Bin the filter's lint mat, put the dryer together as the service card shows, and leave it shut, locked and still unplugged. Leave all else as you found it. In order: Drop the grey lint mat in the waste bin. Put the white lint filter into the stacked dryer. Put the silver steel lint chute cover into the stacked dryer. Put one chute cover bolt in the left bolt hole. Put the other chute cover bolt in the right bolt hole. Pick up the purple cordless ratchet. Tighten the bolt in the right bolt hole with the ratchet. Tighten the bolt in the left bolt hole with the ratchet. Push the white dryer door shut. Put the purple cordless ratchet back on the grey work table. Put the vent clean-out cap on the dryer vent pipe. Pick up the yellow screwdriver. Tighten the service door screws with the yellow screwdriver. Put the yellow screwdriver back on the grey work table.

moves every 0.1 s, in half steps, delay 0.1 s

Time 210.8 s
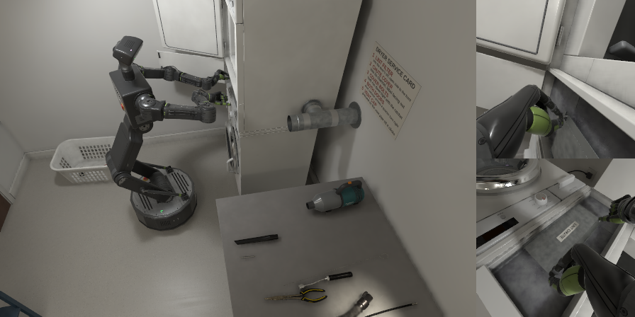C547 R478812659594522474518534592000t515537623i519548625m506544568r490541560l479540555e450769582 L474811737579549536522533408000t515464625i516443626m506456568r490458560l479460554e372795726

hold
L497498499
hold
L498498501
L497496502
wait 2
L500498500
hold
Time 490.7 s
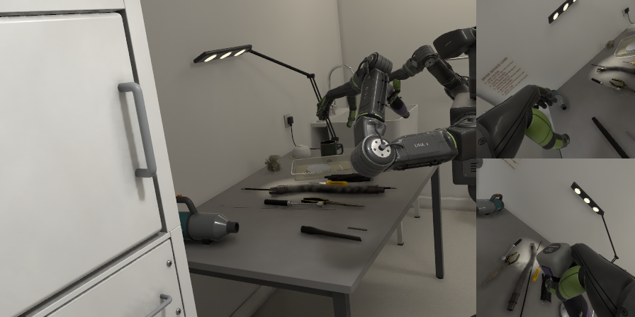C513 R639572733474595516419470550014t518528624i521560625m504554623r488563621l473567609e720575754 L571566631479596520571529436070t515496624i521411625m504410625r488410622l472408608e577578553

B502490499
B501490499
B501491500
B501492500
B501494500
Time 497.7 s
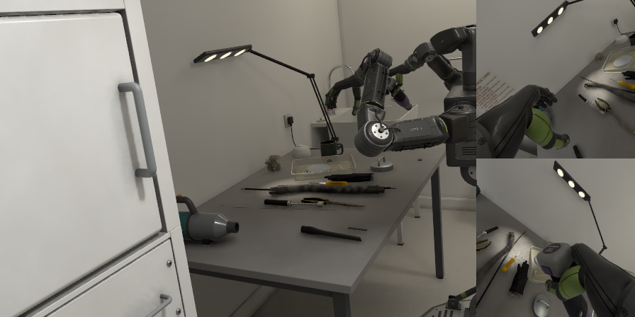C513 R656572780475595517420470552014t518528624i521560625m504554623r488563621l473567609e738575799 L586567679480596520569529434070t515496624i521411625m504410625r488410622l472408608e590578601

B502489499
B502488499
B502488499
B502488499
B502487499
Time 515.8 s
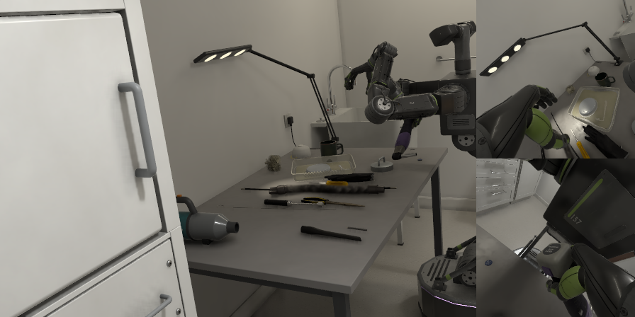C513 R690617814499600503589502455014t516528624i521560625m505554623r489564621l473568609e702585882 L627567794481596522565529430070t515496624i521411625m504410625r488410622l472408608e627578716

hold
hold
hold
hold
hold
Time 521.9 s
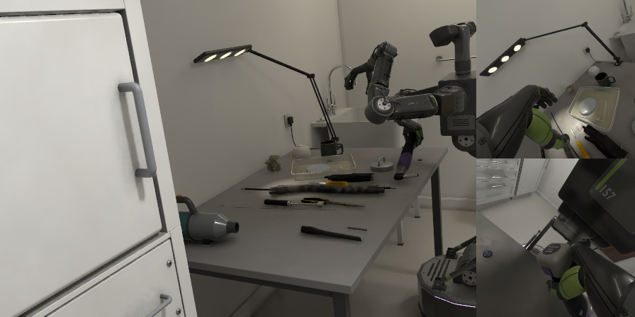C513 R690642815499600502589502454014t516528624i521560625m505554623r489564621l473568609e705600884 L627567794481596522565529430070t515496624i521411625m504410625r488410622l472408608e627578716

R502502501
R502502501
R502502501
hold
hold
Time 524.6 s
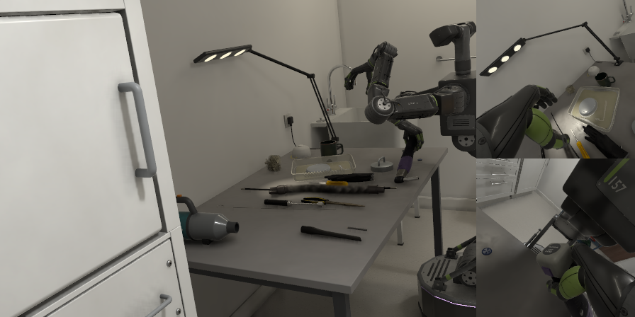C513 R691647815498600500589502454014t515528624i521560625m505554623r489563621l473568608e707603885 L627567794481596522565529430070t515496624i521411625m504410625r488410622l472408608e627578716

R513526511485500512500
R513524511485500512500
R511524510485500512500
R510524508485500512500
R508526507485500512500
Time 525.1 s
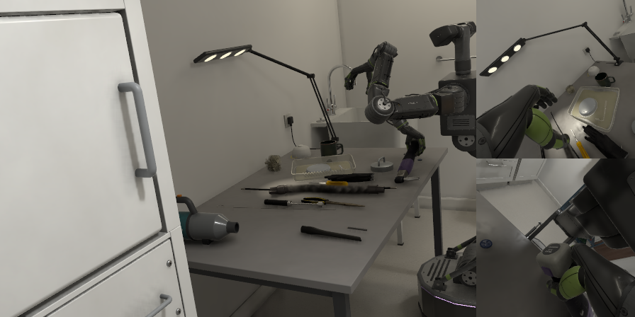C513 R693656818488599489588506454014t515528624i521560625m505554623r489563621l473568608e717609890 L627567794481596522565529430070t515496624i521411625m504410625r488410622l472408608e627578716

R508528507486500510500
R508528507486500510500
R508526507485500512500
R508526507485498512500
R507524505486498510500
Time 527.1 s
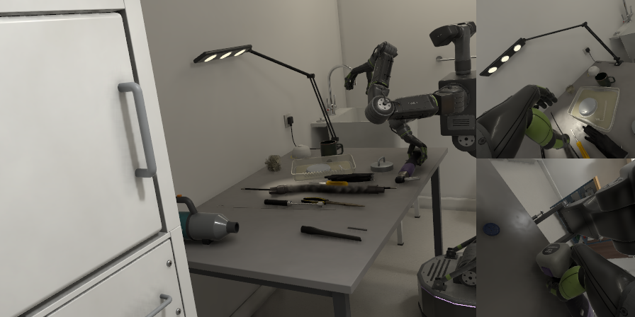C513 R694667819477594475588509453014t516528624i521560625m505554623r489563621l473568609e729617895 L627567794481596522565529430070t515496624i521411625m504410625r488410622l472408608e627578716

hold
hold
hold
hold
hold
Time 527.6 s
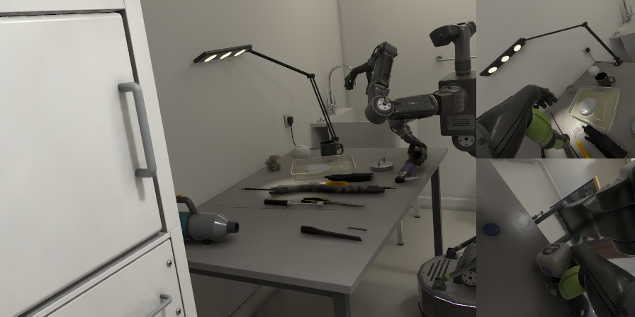C513 R694667819477594475588509453014t516528623i521560625m505554623r489563621l473569608e729617895 L627567794481596522565529430070t515496624i521411625m504410625r488410622l472408608e627578716

hold
hold
hold
hold
hold
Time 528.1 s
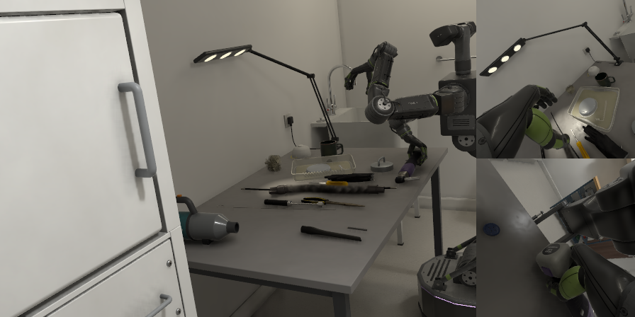C513 R694667819477594475588509453014t516528623i521560625m505554623r489563621l473569608e729617895 L627567794481596522565529430070t515496624i521411625m504410625r488410622l472408608e627578716

R502498501
R502500501
R503502499
R503502499
R502502501500500500500
R502500501
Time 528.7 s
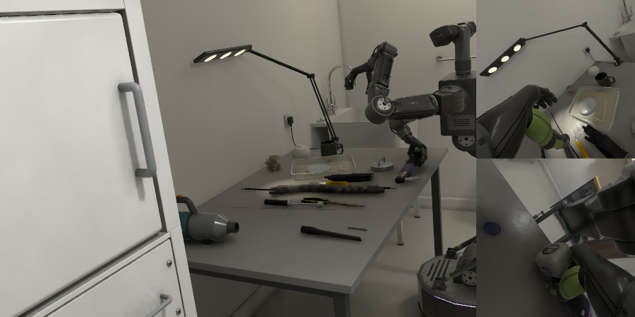C513 R694668819477594475588509453013t516529623i521560625m505554622r489563621l473569608e730618895 L627567794481596522565529430070t515496624i521411625m504410625r488410622l472408608e627578716

hold
hold
R503500499t497510498m500499500
Rt499504499i500499500r500499500l501499500
Rt500499500i500501500m500501500r500501500l500501500
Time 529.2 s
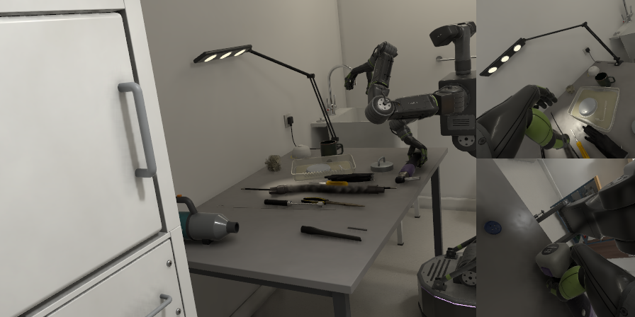C513 R694669819477594475588509453014t515528624i521560625m505553623r489562620l473569608e730618894 L627567794481596522565529430070t515496624i521411625m504410625r488410622l472408608e627578716

Rt500498500i500503500m500503500r500503500l500503500
Rt499497500i500506500m500505500r500506500l500505500
Rt498486500i500520501m500519501r500516501l499516501
Rt498470499i500531500m500537500r500525501l500520500
Rt499468498i500537498m499536500r499523500l500518498
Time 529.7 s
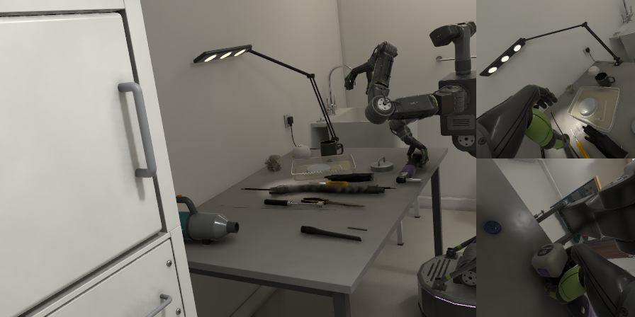C513 R694669819477594475588509453048t515512625i521575625m505575625r489578622l472585610e730618894 L627567794481596522565529430070t515496624i521411625m504410625r488410622l472408608e627578716

Rt500478498i500532496m499529497r499517499l501508498
Rt501500500i500520496m499507500r499506499
Rt500509501i500497501m500496501r500501500l500502499
Ri500488503m500492502
Ri500486504
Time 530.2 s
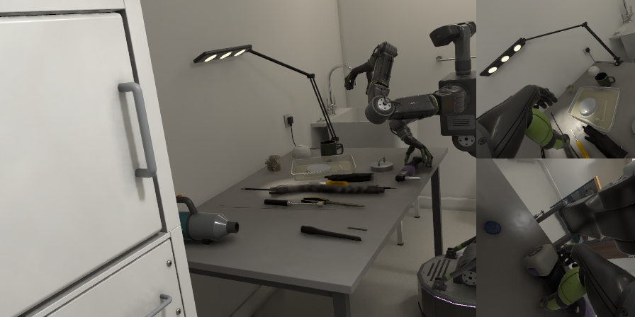C513 R694669819477594475588509453082t515500624i521600624m504594624r488593621l473590609e730618894 L627567794481596522565529430070t515496624i521411625m504410625r488410622l472408608e627578716

Ri500491502m500498501r500499500
R500500500502500501500i501493501
hold
Ri501495500
hold
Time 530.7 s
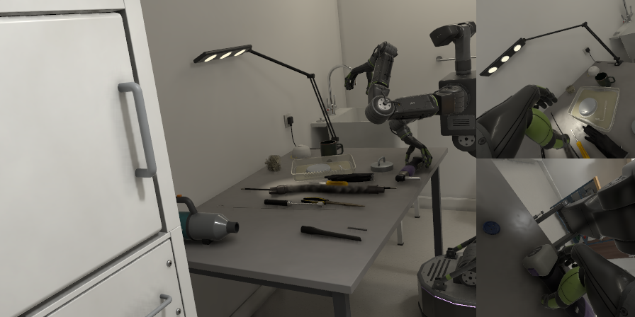C513 R694669819478594475588508453075t515501624i521591625m504592625r488592621l473590609e729618894 L627567794481596522565529430070t515496624i521411625m504410625r488410622l472408608e627578716

hold
Rt500497500i501501501m500504500r500504500l499507498
Rt500496500i501504501m500505500r500505500
Ri501505501l499507497
Ri501506500
R504502501i501506499
Ri501505499
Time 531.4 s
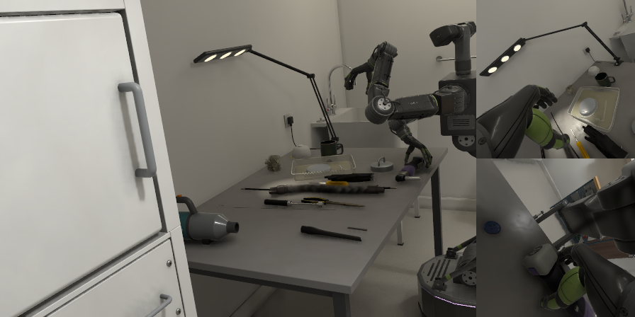C513 R694668819478594475588508453083t515497624i521594626m504597625r488597621l472598606e729618894 L627567794481596522565529430070t515496624i521411625m504410625r488410622l472408608e627578716

Ri501504499
hold
hold
Lt500501501i500498500
Lt500510500i500488497m500494499r500498500
Lt500523496i500478494m500481496r500489498l500494497
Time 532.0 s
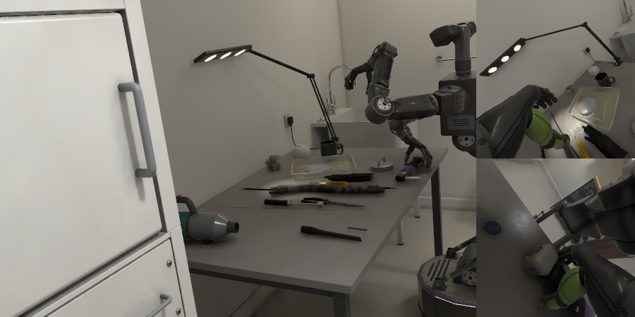C513 R694669819478594475588508453085t515497624i521598625m504597625r488597621l472598606e729618894 L627567794481596522565529430074t515498625i521408625m504410625r488410622l472408608e627578716

Lt500532488i500470487m500471490r500474492l499483491
Ri501500500 Lt502531483i500473486m500466484r500470489l498475484
Lt501519487r500472486l497471477
Ri500499500 Lt500509491i500489493
Lm500496497r500491494
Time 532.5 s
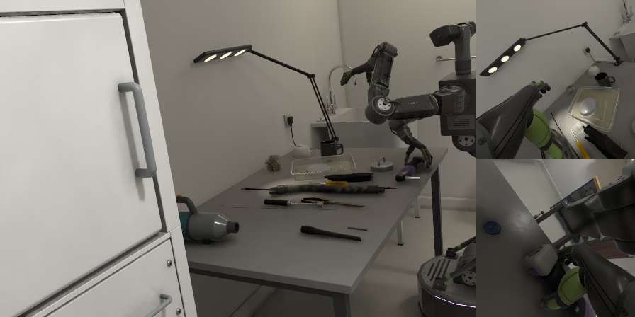C513 R694669819478594475588508453085t515497624i521598625m504597625r488597621l472598606e730618894 L627567794481596522565529430096t516535608i521373609m504371609r487373608l470378587e627578716

Li500497498r500496497
R502490501e497490503 L504500501t500496504i500505504m500505504r500504503l501504504
R502466501e493478508 L507506505500502500500m500505504e502500494
R502444501 L509514510498506499500t500496504m500505504e504496489
R502436501 L511518510498506499500t500498501i500502501m500499500e504498489
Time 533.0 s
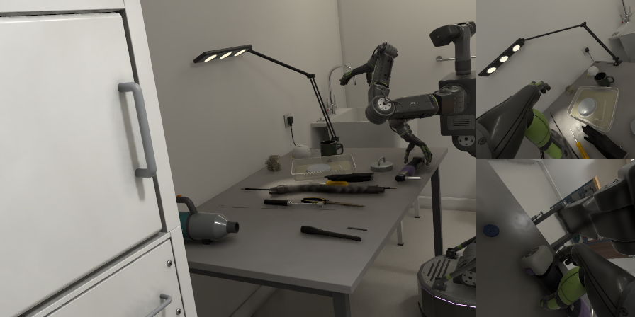C513 R694662819477594475588509453085t515497624i521597625m504597625r488597621l472598606e728614896 L628568795481596521564528429096t515532611i521375612m504375612r487375609l470379588e628578715

R502434501 L512522513498508499500t499500500m500501501l500499500e501506496
R503434499500502500500 L514526515496508499500t500499500i500502501e499510504
R499432502498504499500 L516526516496508499500t500494504i500505503m500503502
R499428508496510501500 L516528516496508499500t500499501i500499500m500499500
R497432514494520500500 L515528518498510499500t500496503i500501500m500501500
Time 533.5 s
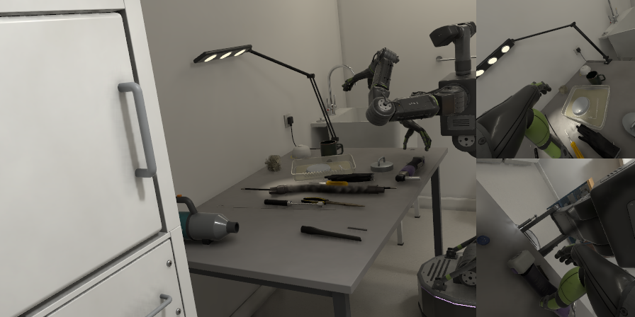C513 R694644820476594475586508450085t515497624i521597625m504597625r488597621l472598606e727606898 L631576799484597520559525423096t515528613i521379614m504376613r487375609l470379588e627580715

R498448518492530497500 L517528519498510499500t500503499i500497499m500499500
R495460521492536497500 L516526516496508499500i500499499
R494466523491536497500 L516526516496508499500t500503498
R496468524490536499500 L516528516496510499500
R496468522490536499500 L516528516496510499500
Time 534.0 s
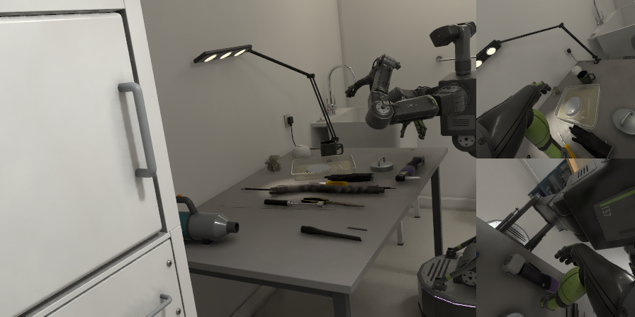C513 R692632826471593476566501425085t515497624i521597625m504597625r488597621l472598606e738602904 L635584804487598518552522418096t515531612i521376612m504375613r487375609l470379588e627584717

R495466521491536497500e550480520 L514526515498508499500
R495466521491536497500 L514528515498508499500
R495466521491536497500 L514528515496510499500
R494466523490538499500 L516528516496510499500
R494466523490538499500 L514528515497508501500
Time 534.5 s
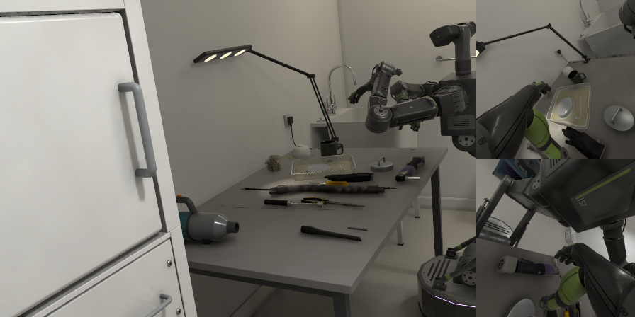C513 R690623832465591479536492407085t515497624i521597625m504597625r488597621l472598606e751597908 L638592808490598516545519413096t515531612i521376612m504375613r487375609l470379588e626588720

R495466521491536497500 L514528515497508501500
R495466521492536497500 L514528515496508499500
R495466521492536499500 L514526515496508499500
R495466521490536499500 L514528514496510499500e500526517
R495466521491536497500 L514528514498510499500
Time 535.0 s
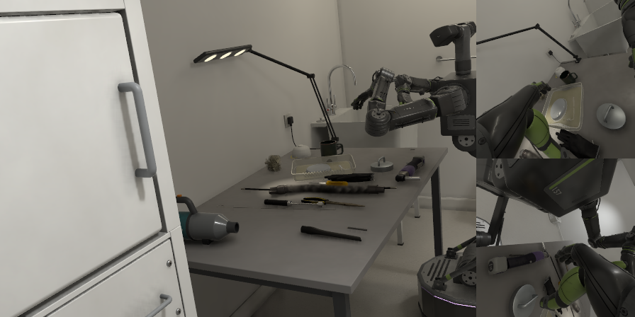C513 R688614839461591483503483402085t515497624i521597625m504597625r488597621l472598606e763593909 L642600813491599513538516409096t515531612i521376612m504375613r487375609l470379588e626593724

R493464521491536497500 L514528515498508499500
R493466521491536497500 L514528515496508499500
R493466521492536499500 L514528515496508499500
R493464521492538499500 L514528515496510499500
R493464519491538497500 L514528514498510499500
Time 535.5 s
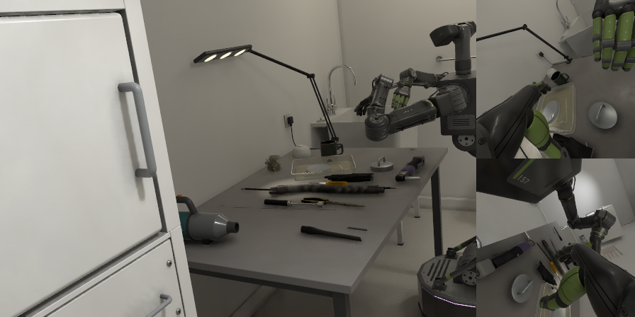C513 R685605845459590489469475408085t515497624i521597625m504597625r488597621l472598606e772588909 L645608817494599511530512405096t515531612i521376612m504375613r487375609l470379588e626598728

R493466521491536497500 L514526514498508499500
R493466521492536499500 L514528514496508499500
R495464521492536499500 L514528515496508499500
R493464521491536497500 L514528515498508499500
R493466521491536497500 L512528515498510499500
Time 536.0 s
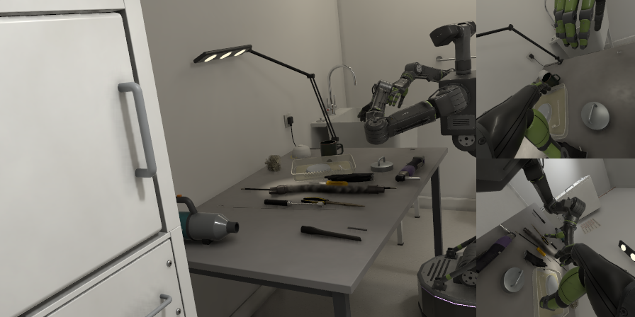C513 R683596852459591495439469427085t515497624i521597625m504597625r488597621l472598606e777584908 L649616822495600508523509403096t515531612i521376612m504375613r487375609l470379588e627603731

R493466521492538497500e508480496 L512528513496510499500
R493464519492538497500e503478499 L514526514496508499500
R493464519490536499500 L514526514498508499500
R491464520490536499500 L514528515498508499500
R491464520492538497500 L512528515498510499500
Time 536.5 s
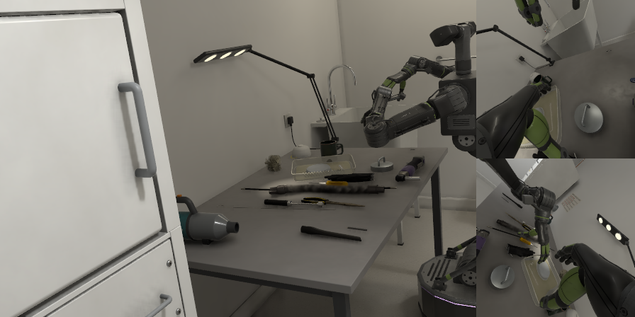C513 R681587858460592501418465455085t515497624i521597625m504597625r488597621l472598606e777580908 L652624826497600505515506401096t515531612i521376612m504375613r487375609l470379588e628607735

R493464521492538497500 L512528515498510499500
R493464519492536497500 L512528513496508499500
R493464519491536497500 L514528514496508499500
R491464520490538499500 L514528514498508499500
R491464520492538499500 L514528515498508499500
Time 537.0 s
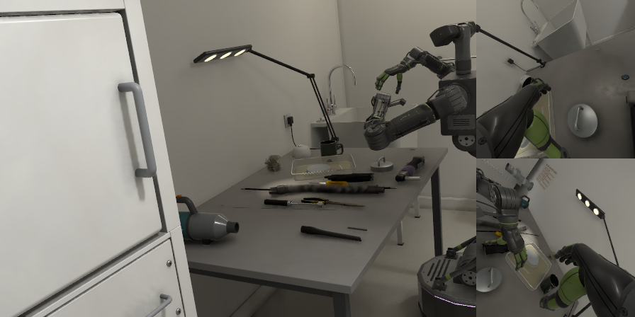C513 R679578865464593506407465489085t515497624i521597625m504597625r488597621l472598606e771575909 L656632831499600503506503400096t515531612i521376612m504375613r487375609l470379588e629611739

R491464518492536497500 L512526513496508499500
R491464518492536497500 L511524512498508499500
R493466519492536497500 L509520510498508499500
R494468517492532497500e472468494 L508516507498506499500
R496476511494524498500 L507510505
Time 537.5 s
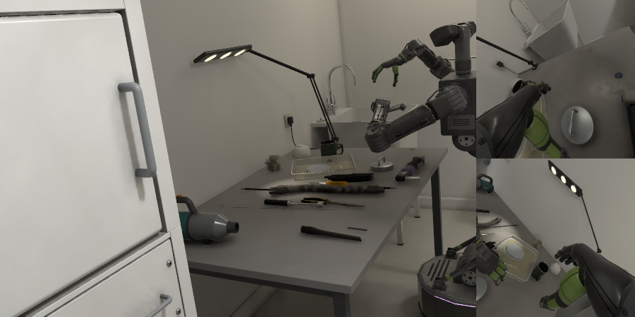C513 R677569871469595509408468523085t515497624i521597625m504597625r488597621l472598606e762567908 L659639834500600500499500400096t515531612i521376612m504375613r487375609l470379588e631614743

R499486504498512499500
L503500499
hold
hold
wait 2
R500500494
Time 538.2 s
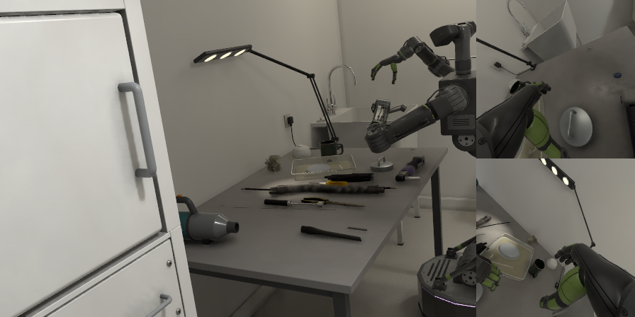C513 R676568872470595509409469528085t515497624i521597625m504597625r488597621l472598606e761566908 L659640835500600500499500400096t515531612i521376612m504375613r487375609l470379588e631614743

R498500493
R499498496
hold
hold
L499524497t500495503i500503503m500505503r500504503l501504504
L499554496501502498500
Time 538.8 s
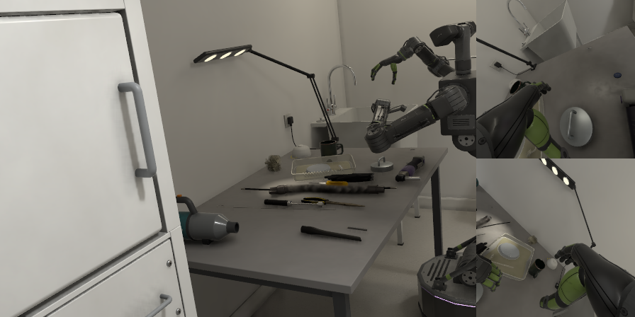C513 R676568871470595509409469528085t515497624i521597625m504597625r488597621l472598606e760566908 L659640835499600500499500400096t515531612i521376612m504375613r487375609l470379588e631615743

L498568495i500504503m500505503r500503503l501504504
L497568497t500501500i500501500m500500499r500502502
L499564497t500497502i500502501m500501500
L501558496t500500501i500499500m500499500
L501550496t500497502i500503502m500502502
